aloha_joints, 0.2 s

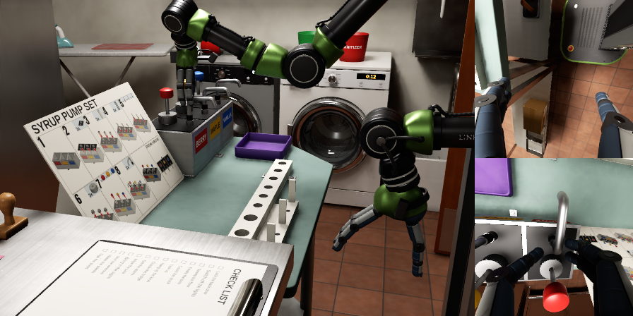R joints -3 34 83 -35 -111 -110, 645 -237 1005, -4 13 -99, -13 98 13, 32, tips 0 -24 145, 12 25 146, -12 24 147. L joints -4 -53 138 1 -110 2, 130 219 846, 25 0 -97, -97 3 -25, 126, tips 0 75 145, 12 -74 147, -12 -74 147. Torso joints 661. Base. Camera 181 1076 1340, 23 -91 -34, -97 -24 -1
[-0.065, -0.925, 2.409, 0.011, -1.927, 0.041, 1.00, 0.000, 0.075, 0.145, 0.012, -0.074, 0.147, -0.012, -0.074, 0.147, -0.044, 0.597, 1.445, -0.613, -1.937, -1.920, 0.25, 0.000, -0.024, 0.145, 0.012, 0.025, 0.146, -0.012, 0.024, 0.147, 0.661, 0.000, 0.000, 0.000]

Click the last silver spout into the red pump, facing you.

[-0.066, -0.924, 2.408, 0.012, -1.926, 0.043, 1.00, 0.000, 0.075, 0.145, 0.012, -0.074, 0.147, -0.012, -0.074, 0.147, -0.042, 0.627, 1.504, -0.627, -1.959, -2.049, 0.25, 0.000, -0.025, 0.145, 0.012, 0.024, 0.146, -0.012, 0.024, 0.146, 0.661, 0.000, 0.000, 0.000]
